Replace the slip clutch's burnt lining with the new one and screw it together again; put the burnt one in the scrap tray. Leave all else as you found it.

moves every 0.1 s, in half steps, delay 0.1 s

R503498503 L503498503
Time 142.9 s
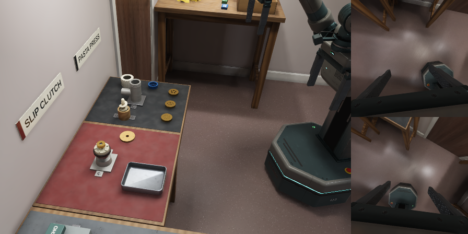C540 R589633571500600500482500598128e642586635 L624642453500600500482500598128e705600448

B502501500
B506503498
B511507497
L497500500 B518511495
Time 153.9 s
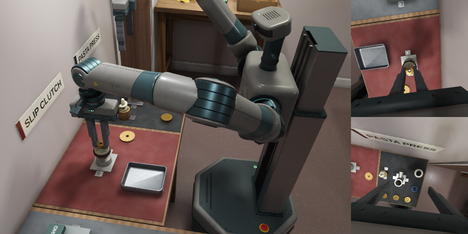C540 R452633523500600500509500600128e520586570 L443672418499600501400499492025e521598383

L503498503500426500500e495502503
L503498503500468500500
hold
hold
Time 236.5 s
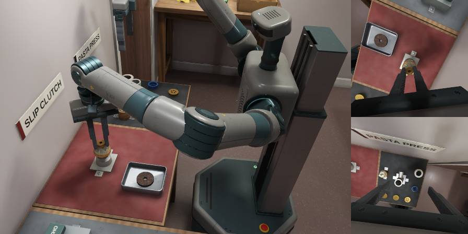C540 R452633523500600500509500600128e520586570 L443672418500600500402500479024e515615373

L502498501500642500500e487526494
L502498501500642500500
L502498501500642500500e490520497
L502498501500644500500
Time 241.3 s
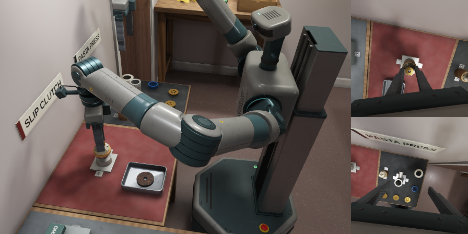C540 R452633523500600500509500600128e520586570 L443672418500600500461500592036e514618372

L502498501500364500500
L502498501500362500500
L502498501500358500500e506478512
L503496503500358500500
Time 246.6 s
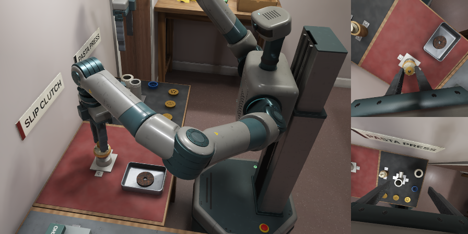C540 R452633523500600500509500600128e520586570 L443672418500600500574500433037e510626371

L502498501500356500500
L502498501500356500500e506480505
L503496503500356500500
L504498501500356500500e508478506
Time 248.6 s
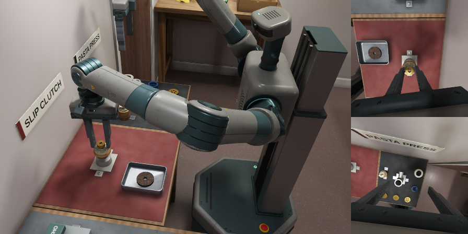C540 R452633523500600500509500600128e520586570 L443672418500600500400500492037e517609376

L502498501500494500463
hold
hold
hold
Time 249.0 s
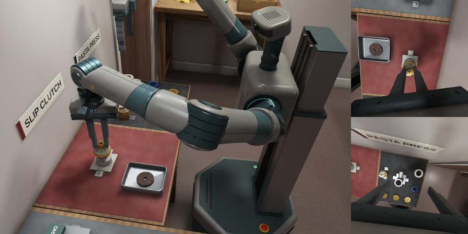C540 R452633523500600500509500600128e520586570 L443672418501600500401501489024e517609376

L502498501499504502500
L502498501499538502500e489524491
L502498501499584502500
L502498501500620500500
L502498501502638501500
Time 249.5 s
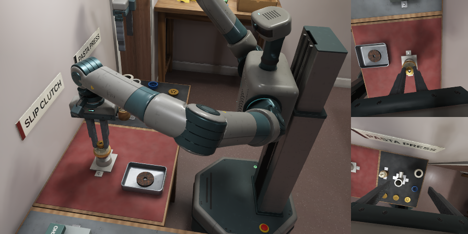C540 R452633523500600500509500600128e520586570 L443672418500600500403500526024e515614374

L502498501502640501500e486528492
L502498501502636501500
L502498501500634500500e493510499
L502498501500638500500
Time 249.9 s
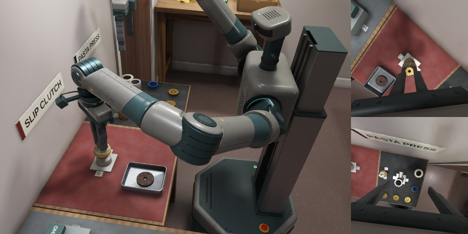C540 R452633523500600500509500600128e520586570 L443672418500600500451500587024e514618372

L502498501500642500500e491516498
L502498501500644500500
L502498501500644500500e488520498
L502498501500642500500
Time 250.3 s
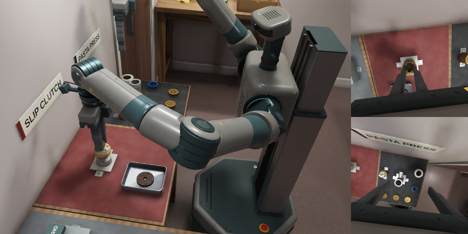C540 R452633523500600500509500600128e520586570 L443672418500600500531500595024e512621372

L502498501500642500500
L502498501500644500500e488522498
L502498501500644500500
L502498501500644500500e490518500
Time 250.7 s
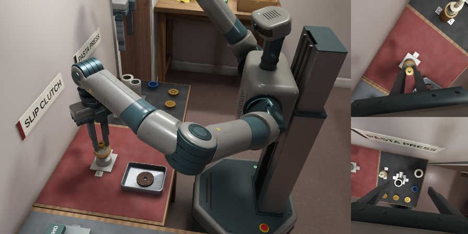C540 R452633523500600500509500600128e520586570 L443673418500600500591500541024e511624371

L502498501500644500500
L502498501500644500500e492516501
L502498501500644500500
L502498501500644500500
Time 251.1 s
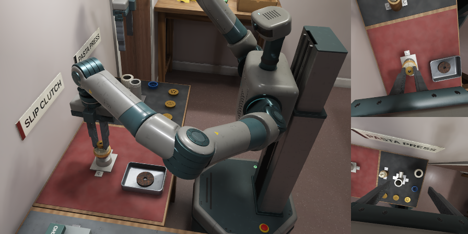C540 R452633523500600500509500600128e520586570 L443673418500600500591500460024e510627370

L502498501500644500500e489516501
L502498501500642500500
L502498501500642500500
L502498501500642500500e490514502
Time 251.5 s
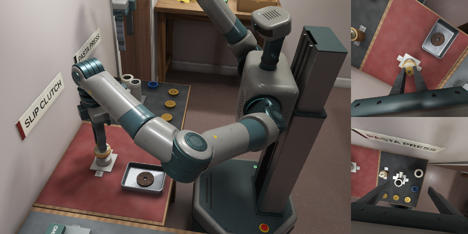C540 R452633523500600500509500600128e520586570 L443673418500600500532500405024e509630370

L502498501500616500500
L502496501500570500500
hold
L502496501500508500500
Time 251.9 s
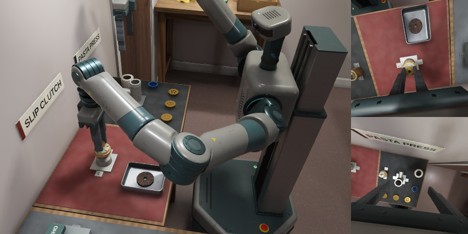C540 R452633523500600500509500600128e520586570 L443673418500600500481500402024e508631370

hold
hold
L502496501500454500513
L502496501500408500500e502490504
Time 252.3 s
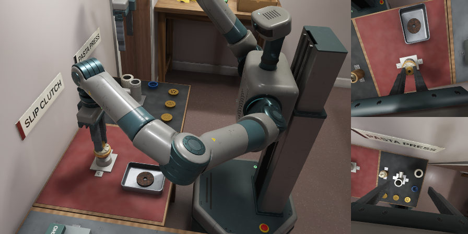C540 R452633523500600500509500600128e520586570 L443673418500600500485500401037e508631370

L503498503500370500500
L503498503500360500500
L503498503500358500500e503484505
L503498503500358500500
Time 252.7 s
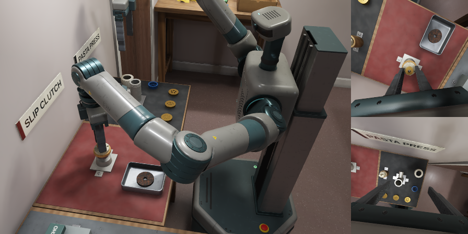C540 R452633523500600500509500600128e520586570 L443673418500600500558500419037e509629370

L503496503500358500500
L503496503500358500500e503482505
L502496501500360500500
L502496501500358500500e505478507
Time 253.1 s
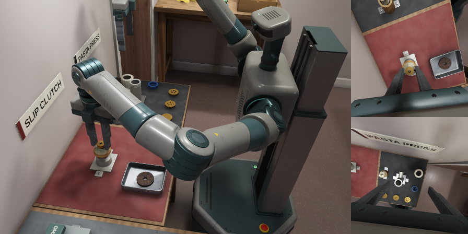C540 R452633523500600500509500600128e520586570 L443672418500600500599500487037e510626370

L503498503500358500500
L502498501500358500500
L502498501500358500500e504482508
L502498501500358500500
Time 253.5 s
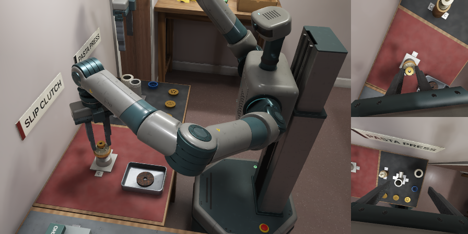C540 R452633523500600500509500600128e520586570 L443673418500600500577500564037e511623371

L503496503500358500500e505476509
L503498503500358500500
L503496503500360500500e505478509
L503498503500360500500
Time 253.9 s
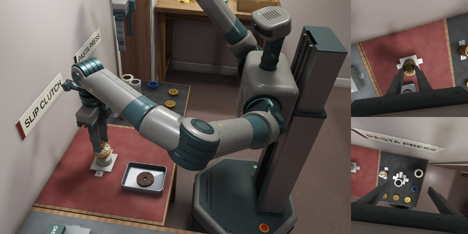C540 R452633523500600500509500600128e520586570 L443673418500600500505500600037e513620372

L502496501500358500500e507476511
L502498501500358500500
L502496501500358500500e507474511
L502498501500358500500
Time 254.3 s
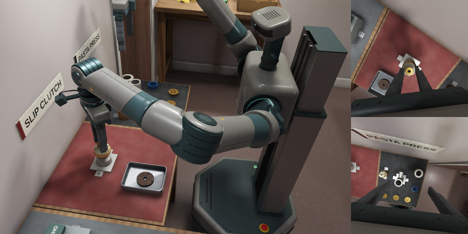C540 R452633523500600500509500600128e520586570 L443673418500600500430500571037e514616373

L503496503502358501500e507472513
L503498503500358500500
L503498503500358500500
L502498501500366500500e506474515
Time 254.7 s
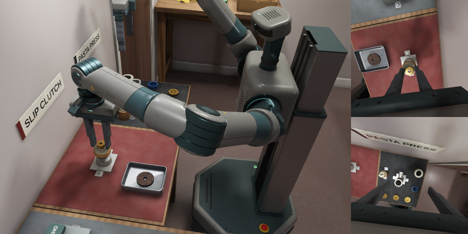C540 R452633523500600500509500600128e520586570 L443673418501600500400501497037e516611375

L502496501500404500500
hold
L503496503499482502500
L502498501499496502463
